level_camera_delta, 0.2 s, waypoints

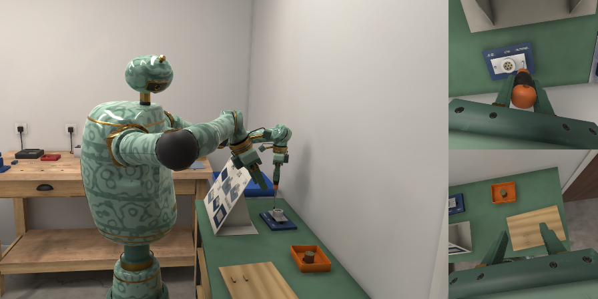R 121 333 1057, 47 88 11, 23 0 -97, 59. L 263 479 1617, -4 100 1, 19 0 98, 32. Base. Camera 686, 1 21 98, 100 -4 0

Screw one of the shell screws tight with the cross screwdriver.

R500500500 L500499500500445500468 B500500500
